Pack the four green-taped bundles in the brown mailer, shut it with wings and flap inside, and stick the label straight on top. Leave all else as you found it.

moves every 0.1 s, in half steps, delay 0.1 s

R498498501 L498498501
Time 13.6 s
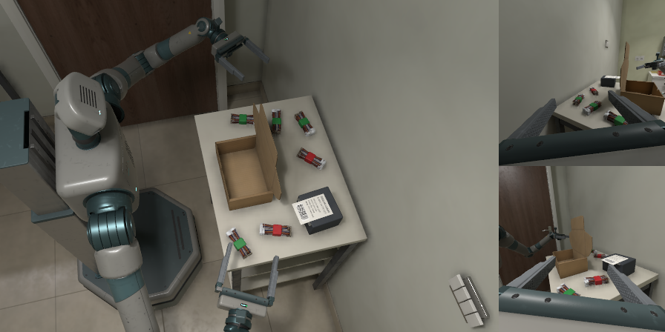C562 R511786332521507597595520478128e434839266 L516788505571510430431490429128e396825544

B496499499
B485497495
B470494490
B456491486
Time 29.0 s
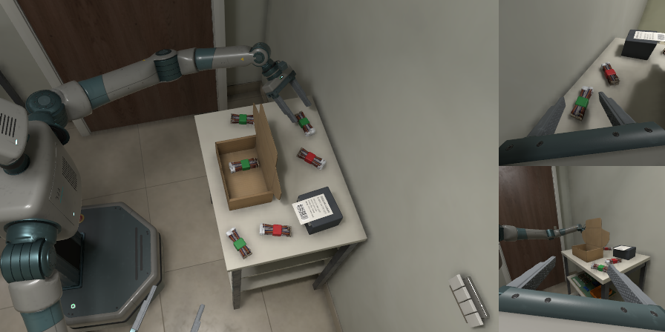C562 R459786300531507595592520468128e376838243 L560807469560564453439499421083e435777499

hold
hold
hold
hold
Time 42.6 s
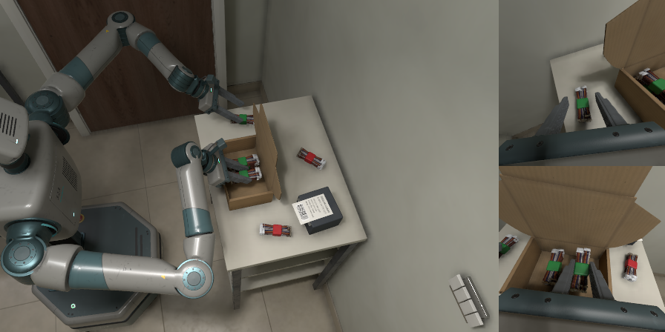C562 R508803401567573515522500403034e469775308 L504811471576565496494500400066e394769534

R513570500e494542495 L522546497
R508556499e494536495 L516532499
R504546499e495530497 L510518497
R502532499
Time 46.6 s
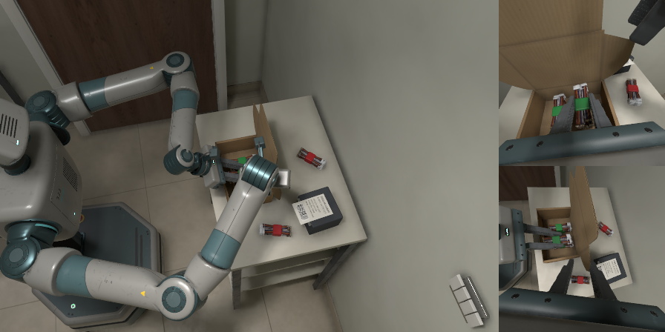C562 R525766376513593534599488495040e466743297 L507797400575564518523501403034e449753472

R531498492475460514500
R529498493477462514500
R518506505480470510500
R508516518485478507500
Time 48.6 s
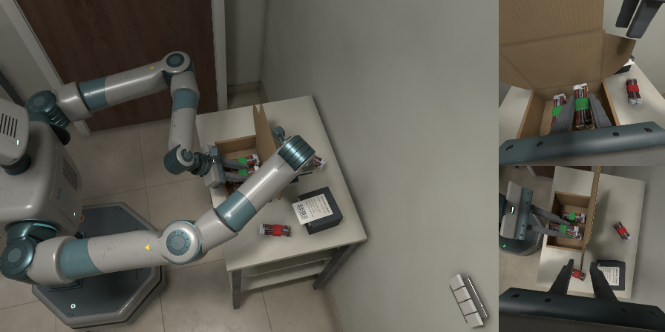C562 R530769378495598521597500522040e466735322 L508798401574564518523501403034e449755473

L516550505
L514550504
L509546503
L505538503
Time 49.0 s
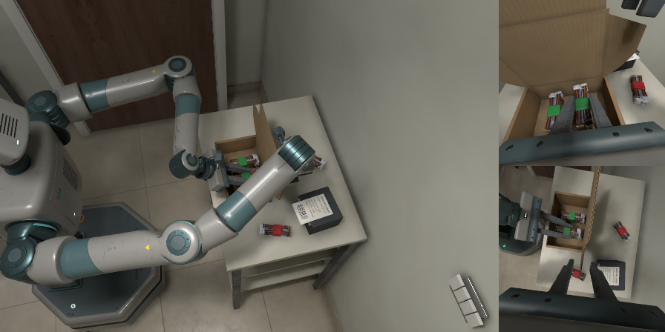C562 R530769378495598521597500522040e466735322 L511806401575564518523501403034e449760473

L503534501
L500524500
L500514500500500500516
hold
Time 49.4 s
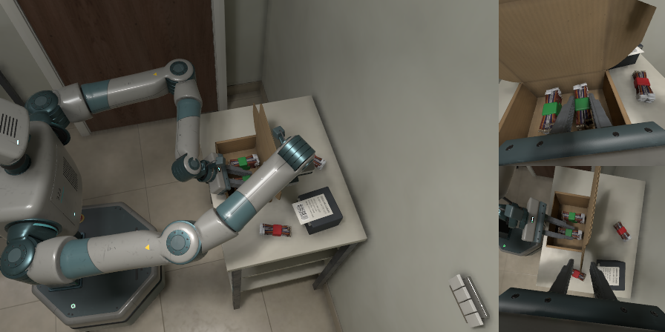C562 R530769378495598521597500522040e466735322 L511811401575564518523501403034e449763473

hold
hold
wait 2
L489480497
L480460498
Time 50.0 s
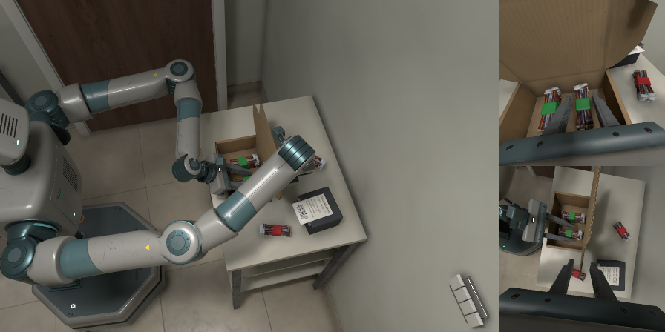C562 R530769378495598521597500522040e466735322 L511812401574564518523501403050e450763473

L470434505501510502500e489454525
L468420519504520505496
L474422538507532510500
L482434550509540514497
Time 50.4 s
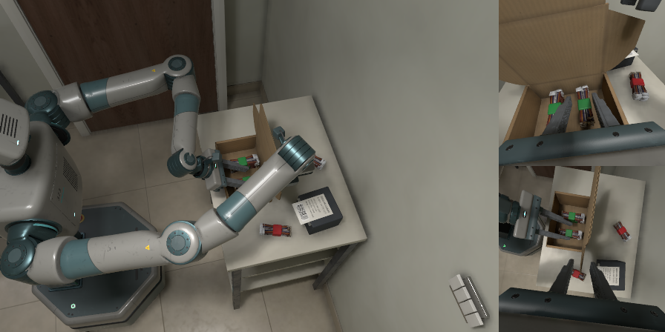C562 R530769378495598521597500522040e466735322 L507802403575565514517502401046e447755479

L490444560509544516500
L492448561509548516500
L493446563511548515500
L493444563511548515497
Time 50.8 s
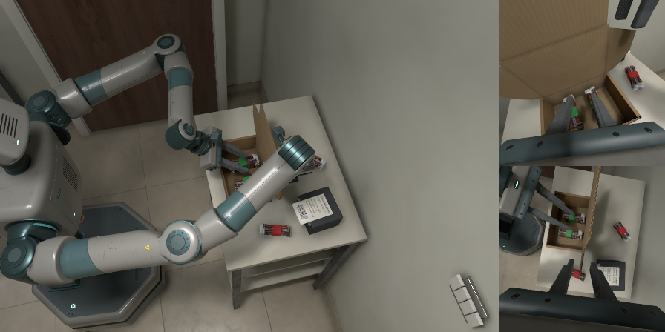C562 R530769378495598521597500522040e466735322 L506793412570571500493508401044e437749495

L491440566511548515500
L492436568511548513500
L488430569512548513500
L486426569512548513500e443468552
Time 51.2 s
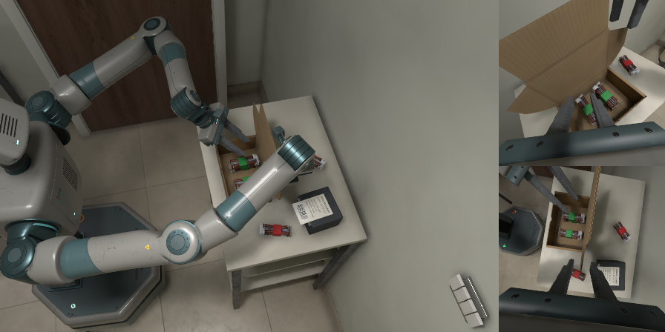C562 R530769378495598521597500522040e466735322 L505784422563577488466512407041e427745508

L488424569513548515500
L490426566513548515500
L495434563513548515500
L500444559516548516500
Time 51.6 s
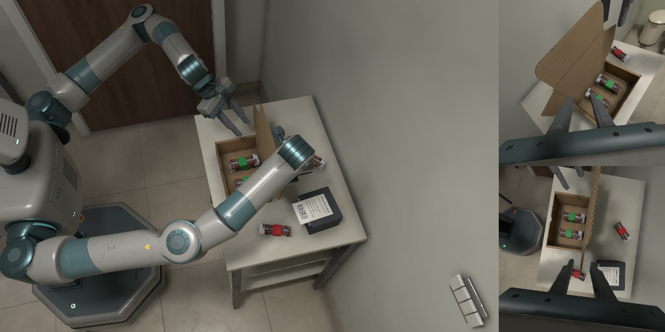C562 R530769379495598521597500522040e466735322 L503773433552582478442515420041e419740514

L504458553516546518500
L511468547517546520500
L516480543515544522500
L520488542515544522500
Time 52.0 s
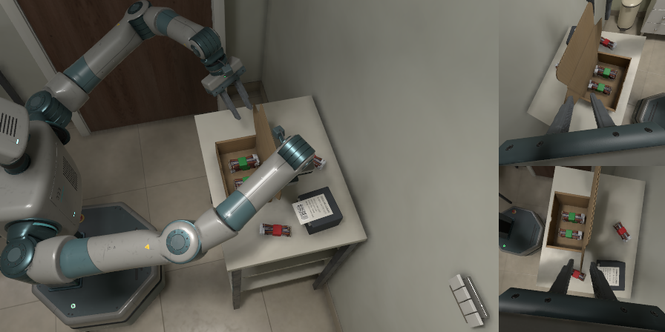C562 R530769379495598521597500522040e466735322 L505767442537589474423514438041e421737512

L523494539515542522500
L524496536517542522500
L525498534518542524500
L527502531517540522500
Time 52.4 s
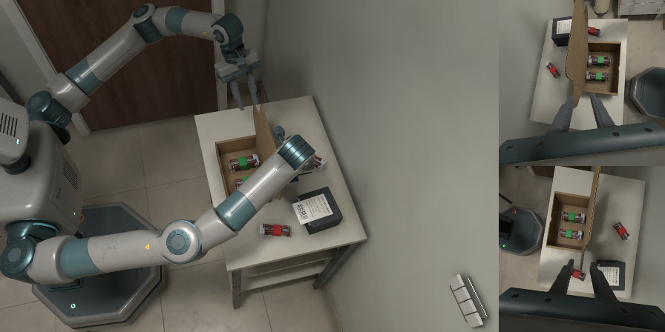C562 R530769379495598520597500522040e466735322 L509766449519595474409508459041e428735503

L523512514514532519500
L519520494510522512500
L510518486
L505510488504506501500
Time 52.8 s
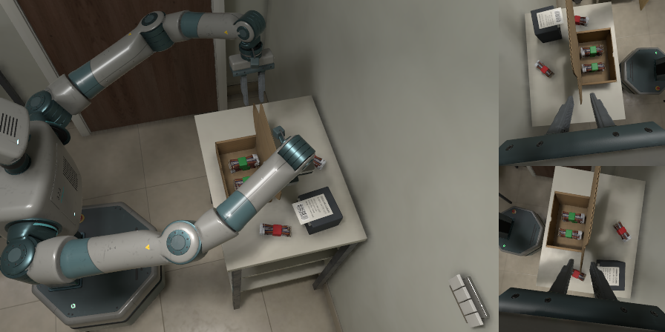C562 R530769378495598521597500522040e466735322 L513768451506597478403500476041e435734493

hold
hold
hold
hold
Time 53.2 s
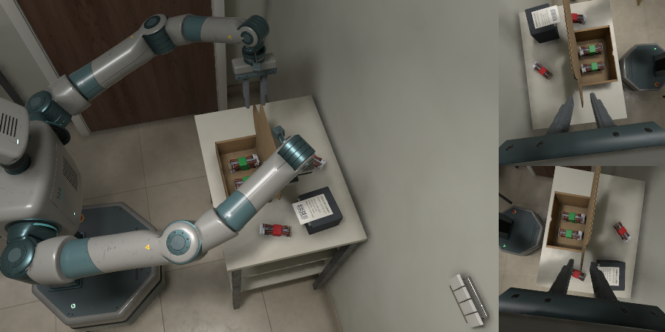C562 R530769378495598521597500522040e466735322 L513769450505598480403501477041e435734492

hold
hold
L497498497
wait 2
R494518502500500500497 L500518494500500500497
R494538506500500500490 L501538489501500502489
R492552509 L502552487
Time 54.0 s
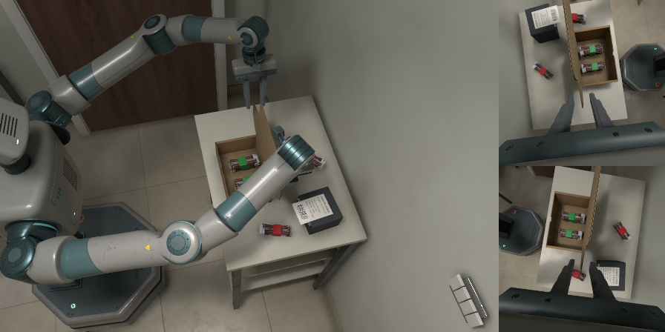C562 R530771379495598520597500522030e467737321 L513771449505598480403501477030e436735493

R494552508 L502552487
R495538506 L501536489
R495520504 L498522494
R494508502
